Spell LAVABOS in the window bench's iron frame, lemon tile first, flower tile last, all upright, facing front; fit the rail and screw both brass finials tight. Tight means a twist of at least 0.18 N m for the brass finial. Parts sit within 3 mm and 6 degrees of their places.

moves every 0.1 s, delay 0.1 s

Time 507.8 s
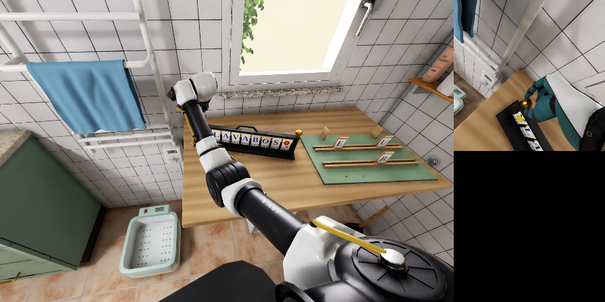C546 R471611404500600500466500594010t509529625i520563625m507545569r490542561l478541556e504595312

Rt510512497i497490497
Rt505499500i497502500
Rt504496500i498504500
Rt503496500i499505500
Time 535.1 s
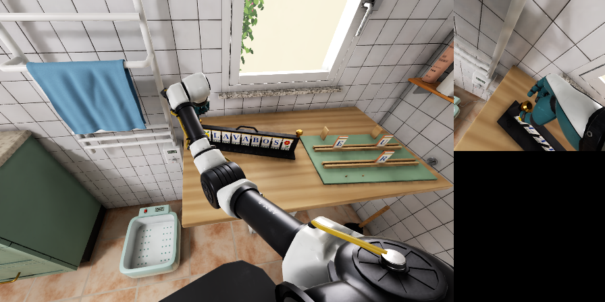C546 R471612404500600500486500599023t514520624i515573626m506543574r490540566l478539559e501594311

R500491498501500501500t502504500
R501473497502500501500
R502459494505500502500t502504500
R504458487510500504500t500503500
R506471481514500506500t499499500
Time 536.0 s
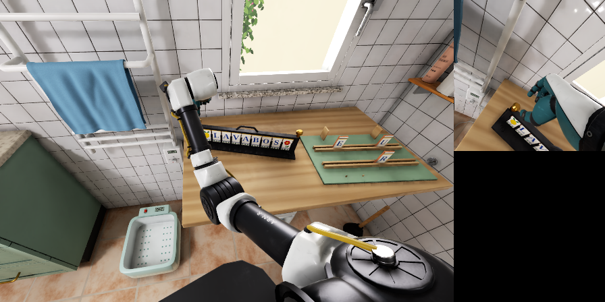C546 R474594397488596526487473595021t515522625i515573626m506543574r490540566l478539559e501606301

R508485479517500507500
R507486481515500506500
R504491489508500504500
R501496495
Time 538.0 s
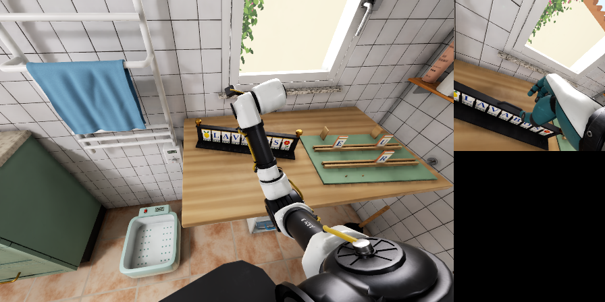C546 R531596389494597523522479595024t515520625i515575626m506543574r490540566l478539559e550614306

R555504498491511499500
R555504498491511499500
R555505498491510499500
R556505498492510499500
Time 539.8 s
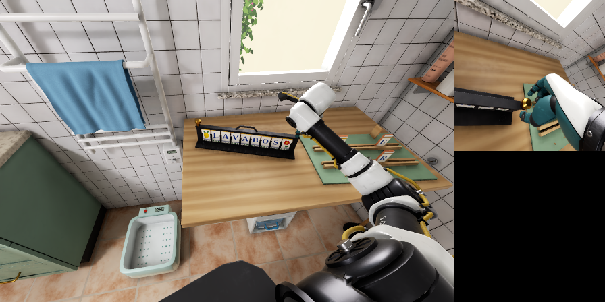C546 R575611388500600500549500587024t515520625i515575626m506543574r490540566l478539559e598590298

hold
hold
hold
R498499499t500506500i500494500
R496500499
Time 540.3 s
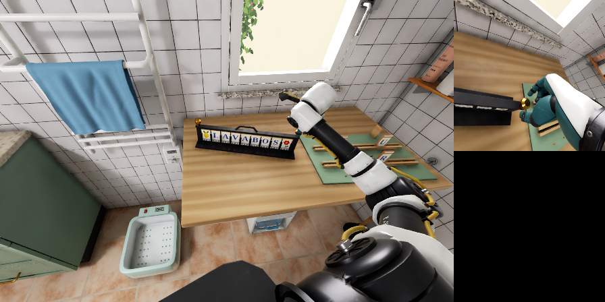C546 R576611388500600500549500587022t515521625i515573626m506543574r490540566l478539559e599589297

Ri500494500
Rt500505500i500494500
Rt500504500i500494500
Rt500505500i500493500
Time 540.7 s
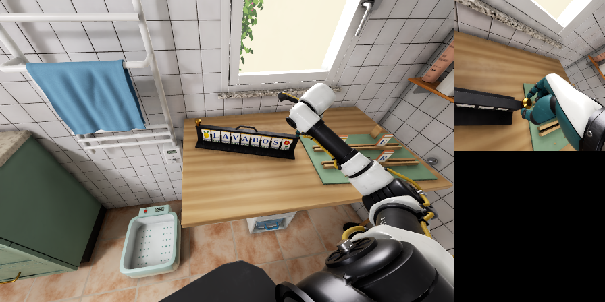C546 R575611388500600500549500587013t515527625i515566626m506543574r490540566l478539559e598590298

Rt500501500i500497500
Rt501512497i502486496m500500499r500500499l501500499
Rt502524492i504476490m500500497r500500497l501500497
Rt503532487i506469485
Ri506470486m500500497r500500497
R499498499500501500500t503532487i506469486m500500497r500500497l500500498
R499498499501504500500m500500497l500500498
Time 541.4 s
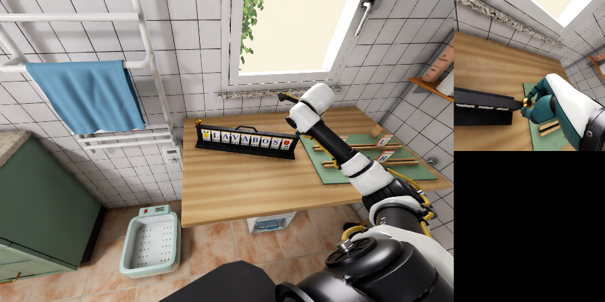C546 R575611388500600500549500587009t516529624i515563625m506543570r490540563l479539556e598590298

R499498499501506500500m500500497r500500497l500501498
R499498499500507500500
R500498500500507500500m500500497r500501497l500501498
R500498500500508500500
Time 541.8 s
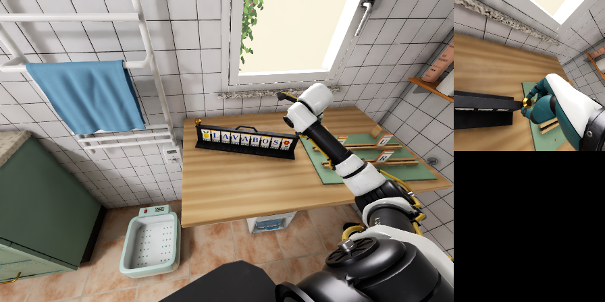C546 R575611388500600500555500583009t515529624i515563626m506544567r490540559l479540554e593595299

R500498499500508500500m500500497r500501498l500501498
R500498499500508500500
R500498499500508499500
R500498499500508499500t506532487m500501499r499501499l500500499
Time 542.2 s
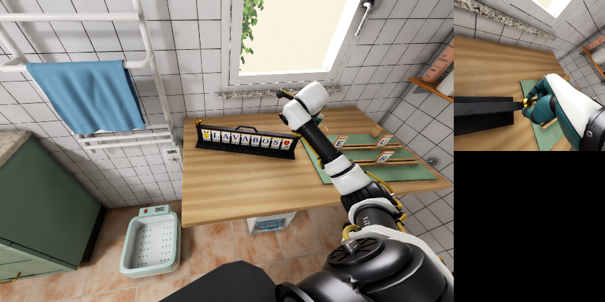C546 R575611388499600500563500577009t513529624i516563626m506544564r490541557l478542552e587599302

R500498499500507500500
R500498498500507500500
R500498498500508500500t509532487r500501499
R500498498500508500500
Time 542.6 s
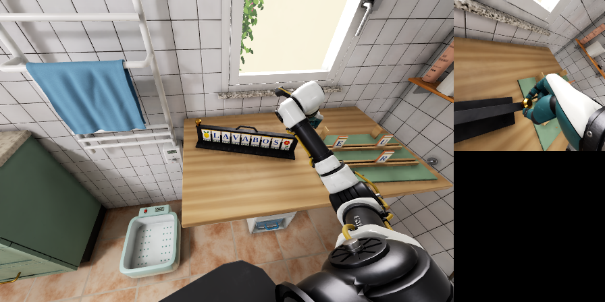C546 R575611388500600500570500571009t511529624i516562626m506545563r490542556l478541551e582602303

R500498498500508500500
R500498498500508499500t511532487
R500498498500507499500
R500498498500505500500t513532487i505471487
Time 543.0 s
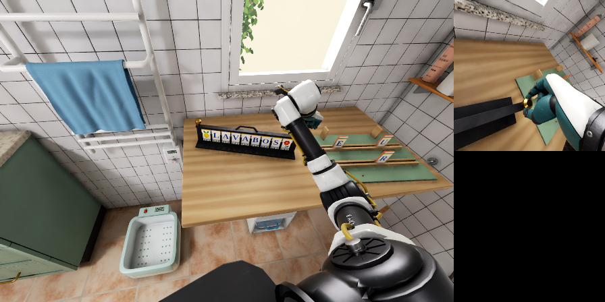C546 R575611388500600501577500564009t510529624i516562626m506545563r490543556l478541551e577604305

R500498498500504500500
hold
R500498498500500500500t515532487
hold
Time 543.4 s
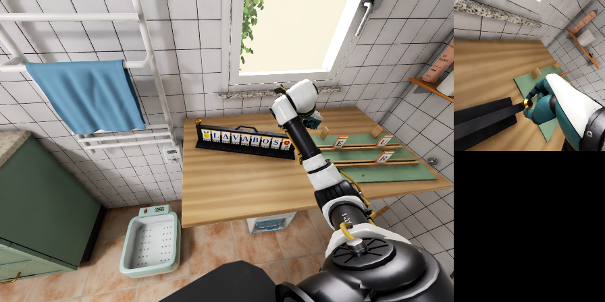C546 R575611388500600501579500561009t509529624i515562625m506544563r490543556l478541551e576604306

Rt516533486
hold
hold
R500498498500500500500t515532488i505473489
R500497497500496500500t508516496i502486496
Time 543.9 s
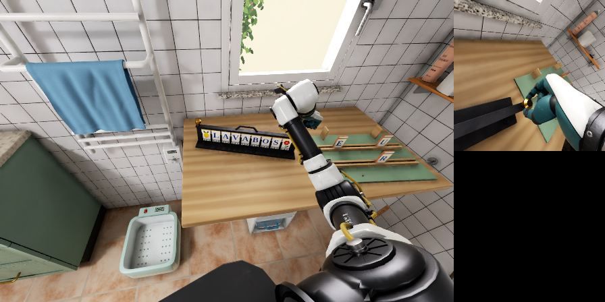C546 R575611388500600501578500562009t509529624i515562625m506544563r490543556l478541551e577604306

R500497496500492500500t500499500i499500500
R501498497500491500500t499498500i499502500
R501498497500491500500t499496500i499503500
Rt501490499i500510499m500500502r500499502l500499502
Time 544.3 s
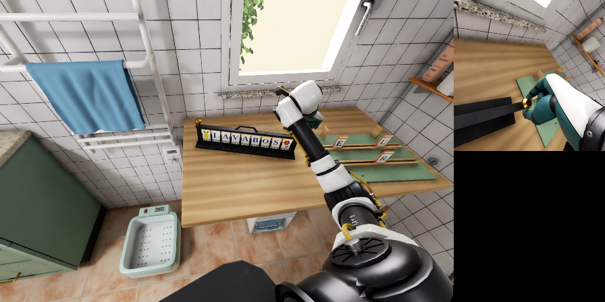C546 R575611388500600501571500570014t509526624i515565626m506544563r490543556l478541551e583601303

Rt504492500i500510499m500500504r500499504l500499503
Rt504496500i500506499m500497506r500497505l501497504
Rt503500500i500501500m500499508r500499506l501499505
Rt502501500
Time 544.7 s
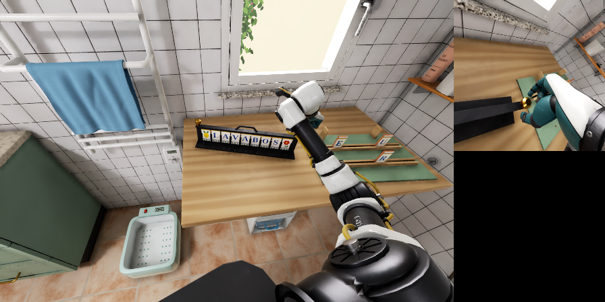C546 R575611388500600501570500572024t513519624i515574625m506542570r490540561l478539555e584601303

R498487499501497500500m500501504r500501503l500500503
R496469498504491499500r500500502
R494458496508490498500r500500502l500500502
R490464494514495496500m500500501
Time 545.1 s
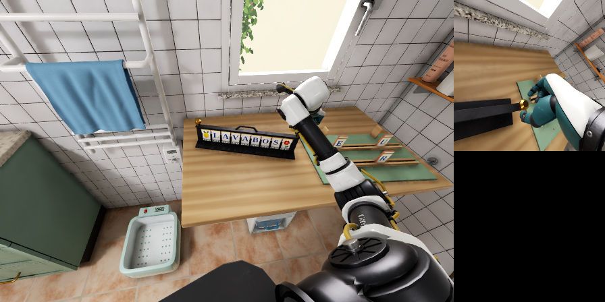C546 R574603388501600505564495577024t514520624i515574625m506543573r490540565l478539559e590595302

R486475493517500496500r500500501l501500501
R484481493519503497500
R484482494519504497500
R484483494519504497500
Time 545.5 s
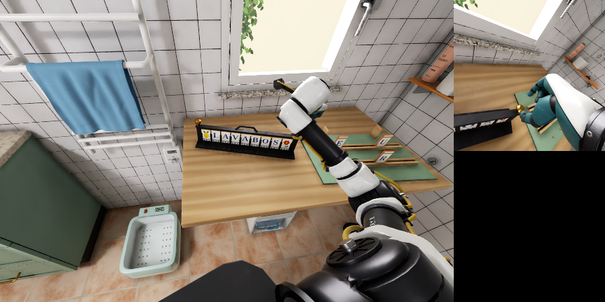C546 R570594386505596529565475572024t514520624i515574625m507543574r490540566l479539560e592596299

R484484494519504496500
R485484494519504496500
R488487495515503497500
R493492497
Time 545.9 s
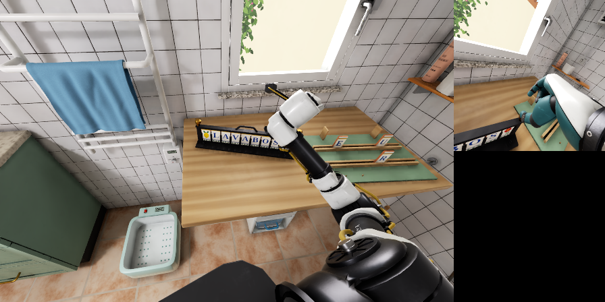C546 R565588385511586550566456561024t514520624i515574625m507543574r490540566l479539560e583607297

R497496499503501499500
hold
hold
hold
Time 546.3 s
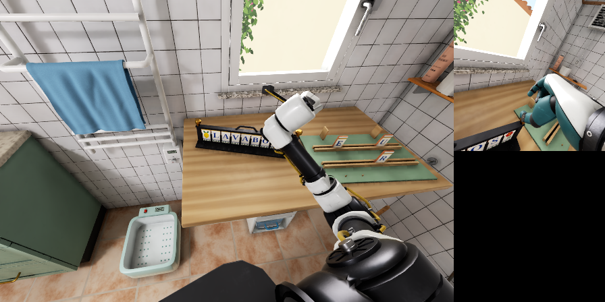C546 R564588385512584552567454559024t514520624i515574625m507543574r490540566l479539560e581609296

hold
hold
hold
hold
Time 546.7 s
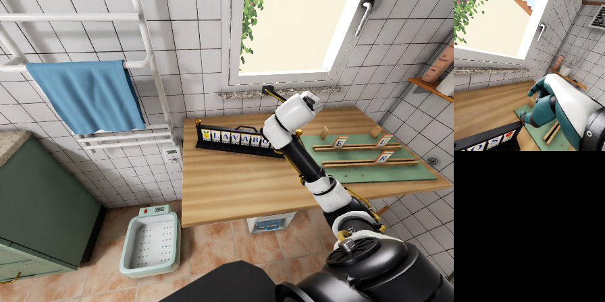C546 R564588385512585552567454559024t514520624i515574625m507543574r490540566l479539560e581609297

hold
hold
hold
hold
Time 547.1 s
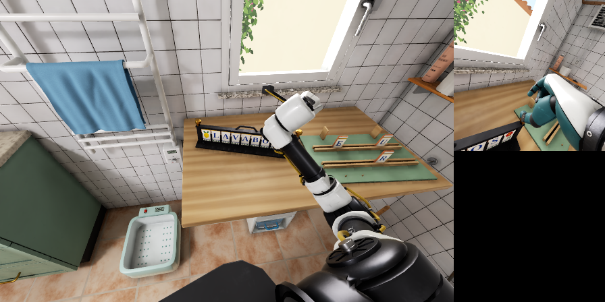C546 R564588385512585552567454559024t514520624i515574625m507543574r490540566l479539560e581609296

done
